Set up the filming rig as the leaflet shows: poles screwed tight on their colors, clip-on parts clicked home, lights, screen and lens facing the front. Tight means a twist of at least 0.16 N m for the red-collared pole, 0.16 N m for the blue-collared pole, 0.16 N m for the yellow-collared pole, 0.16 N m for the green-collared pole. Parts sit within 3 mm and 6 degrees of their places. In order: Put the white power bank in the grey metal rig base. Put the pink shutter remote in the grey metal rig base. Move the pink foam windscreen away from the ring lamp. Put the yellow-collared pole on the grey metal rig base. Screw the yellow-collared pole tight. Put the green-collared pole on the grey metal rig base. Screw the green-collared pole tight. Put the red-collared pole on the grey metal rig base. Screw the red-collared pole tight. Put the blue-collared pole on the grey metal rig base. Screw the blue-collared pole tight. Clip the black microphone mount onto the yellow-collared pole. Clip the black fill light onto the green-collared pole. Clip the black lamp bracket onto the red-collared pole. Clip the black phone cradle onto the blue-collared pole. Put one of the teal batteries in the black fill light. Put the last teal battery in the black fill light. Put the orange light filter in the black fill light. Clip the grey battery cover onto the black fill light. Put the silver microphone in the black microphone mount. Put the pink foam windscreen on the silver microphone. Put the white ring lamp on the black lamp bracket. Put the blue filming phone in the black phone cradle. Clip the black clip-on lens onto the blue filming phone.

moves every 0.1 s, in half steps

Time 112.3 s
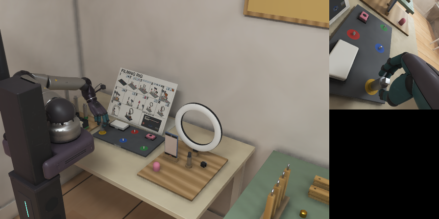C528 R418739659500600500571500430028t507525623i524568625m505568625r491541557l478541552e340658614

Rt507496501i500504501r499499506l500499503
Rt505500501m501501500r499499504l501497504
R501500497500476500500t503501501l501498505
R501500497500436500500r500500502
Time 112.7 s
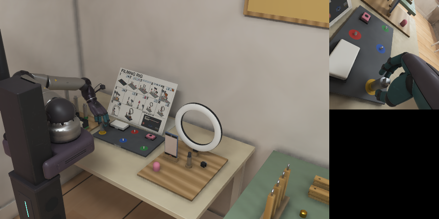C528 R418740659500600500576500435032t514523624i524570625m506570625r490540562l479539557e339658614

R499498498500398500500r500500502e443476437
R498498496500376500500r500500502l500500502
R500496496499392498500r500500502
R502496495501432497500r500500502
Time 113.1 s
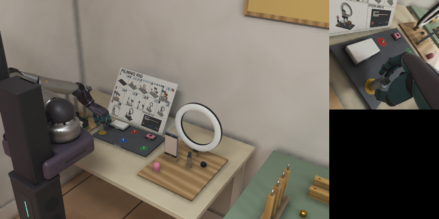C528 R418740659500600500600500494032t515523625i524570625m506570625r490540565l478539560e331651604

R501496497
hold
hold
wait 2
Rt500507500i500495500m500495500
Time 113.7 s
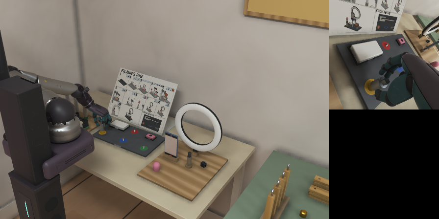C528 R418739659500600500600500501032t515523625i524570625m506570625r490540566l478539560e331648603

Rt500512500i500488500m500489500
Rt500504500i500496500m500497500
Rt501508498i499499499m500499499r500501499l501500499
Rt502519493i498496497m500496497r500500497l501500497
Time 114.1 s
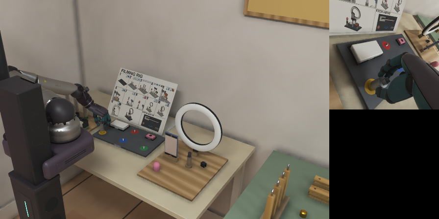C528 R418739659500600500600500501021t515528625i524563625m506564625r490540565l479539560e331648603

Rt504530488i498489496m499489495
R504498498500504500500t504529488i498488496r500500497l501500497
R504498498500526500500t504530487i498486495m500488495r500500497l501500497
R505498497500552500500m500488495
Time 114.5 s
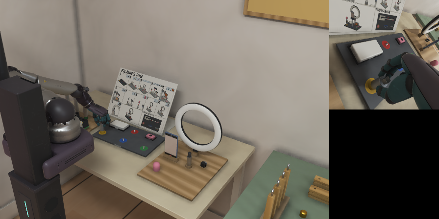C528 R417740659500600500600500497016t514531624i523563624m506562624r490540562l479539556e331649603

R505498497500570500500r500500497l500500498
R505498497500576500500i498487496r500501497l500500498e526544538
R504498495500578500500l500500498
R504498494500576500500t511530488m500487494r500501498l500501498
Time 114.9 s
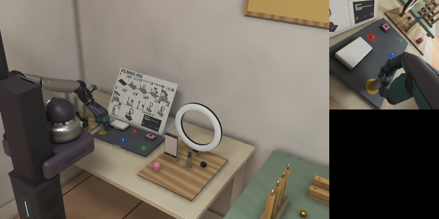C528 R418740659500600501590500457015t508532623i524560624m506563624r490540558l479539553e334656608

R502498495498556501500
Rt516529488m499486494r500501499l500501499
hold
R501496493t520529488r499501499l500501499
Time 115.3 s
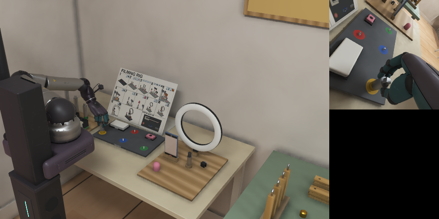C528 R418740659500600500578500437013t505533622i525559624m506563624r490541557l478540552e338658613

hold
Rt521529488r500501499l500501499
Rt511516496i498495498m500493497
Rt499500500i499500500m501500500r500500501l500499501
Rt499498500i500502500m500502500r500499501l500499501
Rt500497499i500503500m500505500
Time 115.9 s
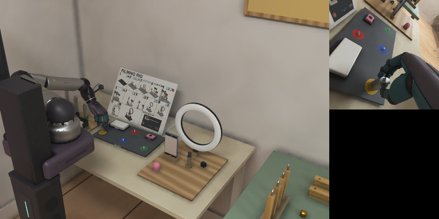C528 R418740659500600500577500437017t505530623i525561624m506564624r490542557l478541552e338658613

Rt503489500i500510500m499511500r500500502l501500502
Rt508488501i500513501m500507501r500500504l501500503
Rt508492501i499509501m500504501r500499503l501499503
Rt506498501r500499506l501498503
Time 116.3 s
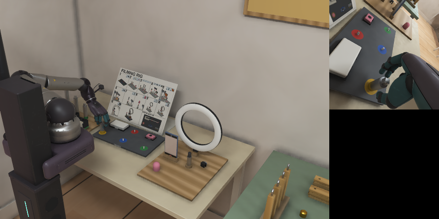C528 R418739659500600500577500436039t511519624i525573625m506573625r490541560l479540554e338658613

R501494497m500501500l501498503
R501486497r500500504
R501474497t501501500r500500502l500500502
R499464498e495490494
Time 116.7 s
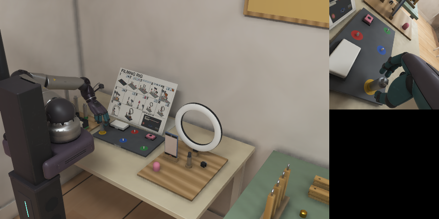C528 R418738659500600500577500436039t514520624i524573625m506573625r490540565l479538558e338656613

R501458497
R501456497l500501501
R501460497
R502468499
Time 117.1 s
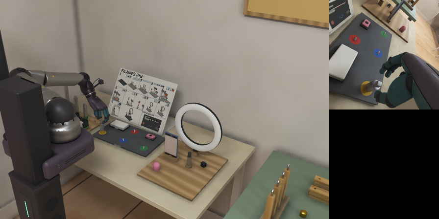C528 R418732659500600500577500436039t514520624i524573625m506574625r490540566l479539559e338653612

R499478498
hold
hold
R501498497
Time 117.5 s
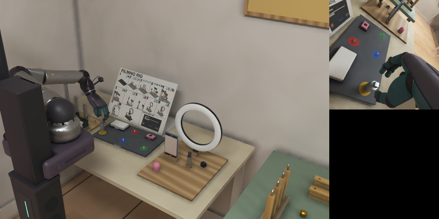C528 R418728659500600500577500436039t514520624i524573625m506574625r490540566l479539559e337652611

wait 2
R496496505502492499500t501497500i500503500m500503500
R489494513502484499500
R480490522500474500500
R478488527500466500500
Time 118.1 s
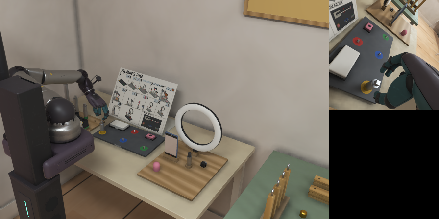C528 R416727661500600500582500442044t515517624i524576625m506576625r490540566l479539559e336651610

R475488531500456500500
R473488534500448500500
R472486533500442500500e473488465
R472486533502440499500e475484465
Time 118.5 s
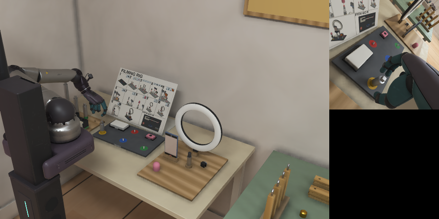C528 R412726667500600499595500468044t515517624i524576625m506576625r490540566l479539559e333649605

R475486531502438499500e477478464
R475488531502438499500
R476488528500438500500
R476488528500438500500
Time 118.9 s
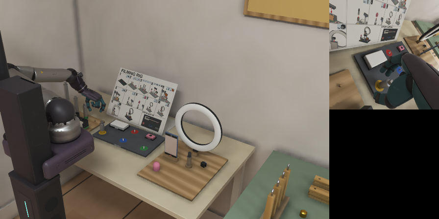C528 R407724673500600500600500505044t515517624i524576625m506576625r490540566l479539559e330644600

R478488527502436499500
R478488527502436499500
R478488527503436501500
R480488526501438502500
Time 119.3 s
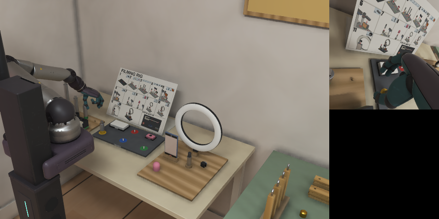C528 R403722678500600500591500542044t515517624i524576625m506576625r490540566l479539559e332633598

R478490527501438502500
R480490526500438500500
R478490527502436499500
R478488527502436499500
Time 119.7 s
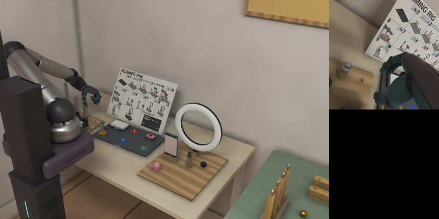C528 R399721683500600500569500573044t515517624i524576625m506576625r490540566l479539559e344617600

R478488527501438502500
R477488530501438502500
R475488531501438502500
R474488532501438502500
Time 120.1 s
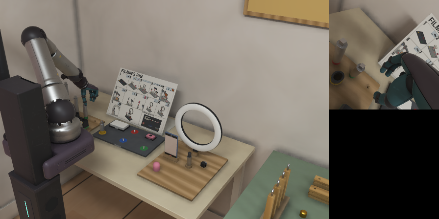C528 R395719688500600499537501593044t515517624i524576625m506576625r490540566l479539559e367603605

R472488533501440502500
R474490532501442502500
R474494532501448502500
R477498530501454502500
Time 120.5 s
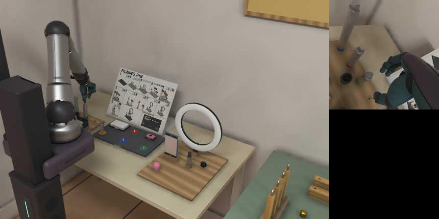C528 R391718694500600500503500600044t515517624i524576625m506576625r490540566l479539559e390599609

R480502526501462502500
R482508523501468502500
R486514516501478502500
R489518510501484502500
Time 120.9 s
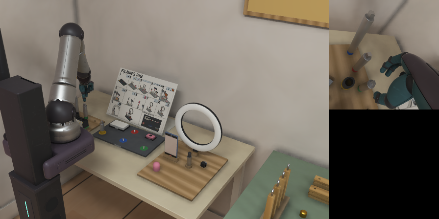C528 R387719699500600500483500599044t515517624i524576625m506576625r490540566l479539559e403602613

hold
hold
hold
R501500497
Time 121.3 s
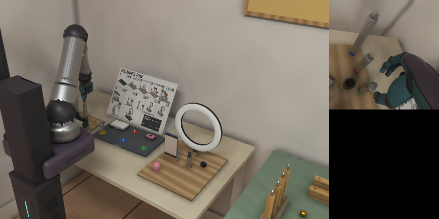C528 R387721699499600500479500598044t515517624i524576625m506576625r490540566l479539559e405604614

R501500497
hold
hold
R500510496
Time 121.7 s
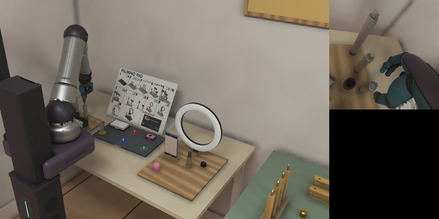C528 R387721699499600500480500598044t515517624i524576625m506576625r490540566l479539559e406604614

R498522496499500498500
R498538496
R499544498
R501546497
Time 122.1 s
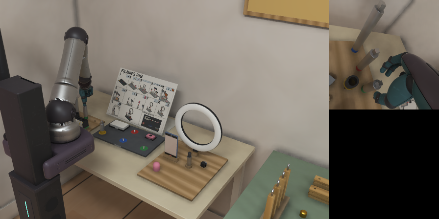C528 R386728699500600499480501598044t515517624i524576625m506576625r490540566l479539559e405607617

R501542497
R501534497
R500526496
hold
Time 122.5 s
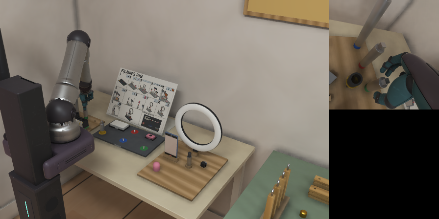C528 R386734699500600499480501598044t515517624i524576625m506576625r490540566l479539559e407611620

R501506497
hold
Rt500505500i500495500m500496500
hold
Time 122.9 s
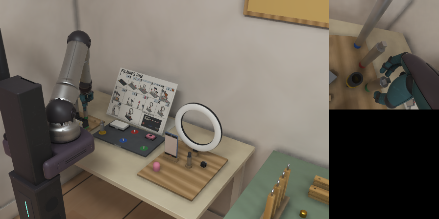C528 R387734699500600500480500598040t515519624i524574625m506574625r490540566l479539559e407612621

Rt500505500i500495500m500496500
Rt500504500i500495500m500496500
Ri500495500m500496500
Rt500503500i500495500m500496500
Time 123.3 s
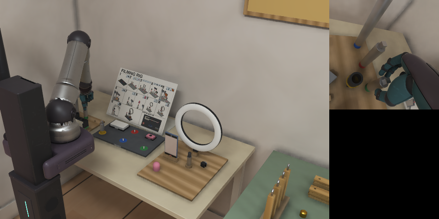C528 R386734699500600500480500598030t515524624i524568625m506570625r490540566l479539559e407612621

Rt500503500i500495500m500496500
Rt500503500i500495500m500496500
Rt499503500i500495500m500496500
Rt499504500i500495500m500496500
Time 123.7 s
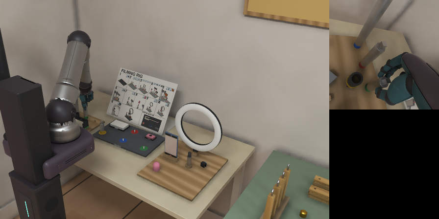C528 R386734699500600500480500598021t515527624i524562626m506564625r490540566l479539559e407612621

Rt500501500i500499500m500496500
Rt500499500m500496500
Rt500502500i499498500m501500500
Rt501510498i499494499m500498499r500500499
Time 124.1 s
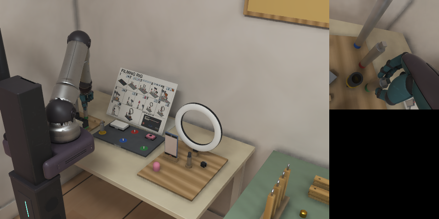C528 R386734699500600500480500598020t515527625i524561626m506562625r490540566l479539559e407612621

Rt501516496i499492498m500496498r500500497l500500497
Rt501515496m500494497l501500497
R501496497t501515496i498491497m500493497r500500497
R501492497r500500497l501501498
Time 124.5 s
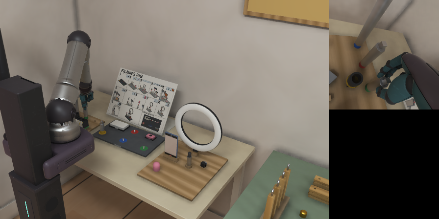C528 R386734699500600500480500598017t515529624i524560626m506562625r490540563l479539556e407612621

R501486497t502515496l500500498
R501480497i498491497r500500497l500500498
R499472498t502516496r500500497l500500498
R499468498l500501498
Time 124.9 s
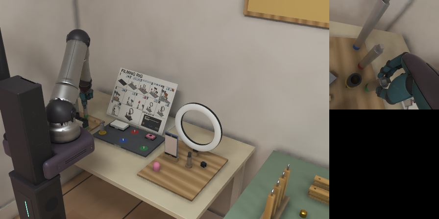C528 R386731699500600500480500598017t515529624i524560626m506562625r491540559l479540553e406610619

R501464497t502517495i498490496m499492497r499501498l500501498
R501468497t503519494i498489496m499491497
R501472497t503520493i498488496l500501499
Rr500501499l500501499
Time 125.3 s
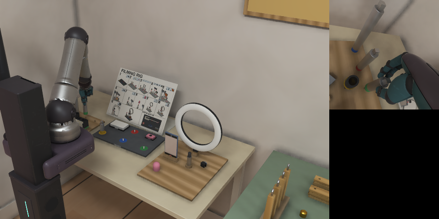C528 R387726699500600500480500598017t515529624i524560626m505562625r490541557l478541552e405607617

Rm500491496
Rt502520494r500501499
hold
hold
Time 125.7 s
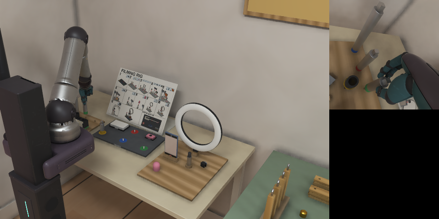C528 R387726699500600500480501598017t515529624i524560626m506562625r490542556l478542551e405606617

R512488489
R527480477
R549478459
R565482442
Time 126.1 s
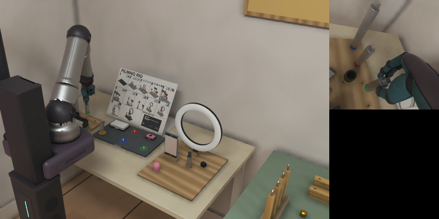C528 R392723695500600500480500598017t515529624i524560626m506562625r490542556l478542551e409604614

R581486429
R591488419
R599488413
R604488410501500502500
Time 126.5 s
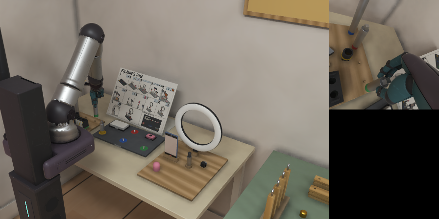C528 R407721681500600500480500598017t515529624i524560626m506562625r490542556l478542551e425600605

R604490408
R606490409
R604490410
R604490410
